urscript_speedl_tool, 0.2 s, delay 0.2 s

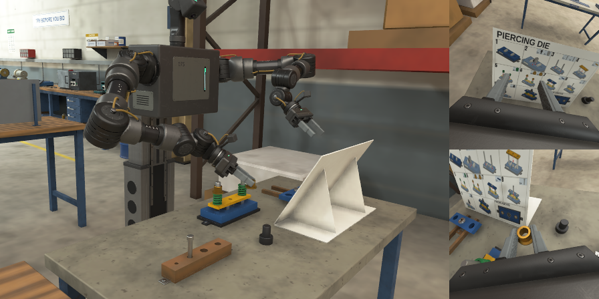R 97 354 1204, 82 56 -9, -11 -1 -99, 27. L 359 227 1454, 61 57 -55, -67 0 -74, 60. Camera 506, 1 21 98, 100 -4 0

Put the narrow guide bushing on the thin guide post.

speedl(in_tool([0.026, -0.220, -0.041, 0.19, 0.01, -0.17]), a=5) # right
rq_move(219) # right
speedl(in_tool([0.000, 0.000, 0.000, 0.00, 0.00, 0.00]), a=5) # left
rq_move(116) # left
